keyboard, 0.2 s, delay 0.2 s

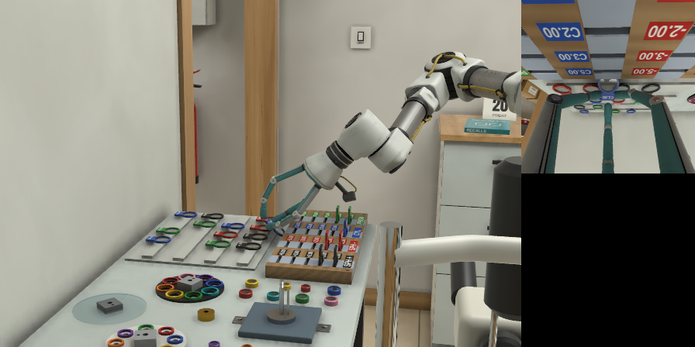R 19 494 1581, -69 71 15, -54 -36 -77, 21, tips 0 -19 200, 16 10 200, -11 6 198. Base. Camera 542, 0 24 97, 100 0 0

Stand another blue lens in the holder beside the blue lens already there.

> d11 r7 s3 k2 l8 x15
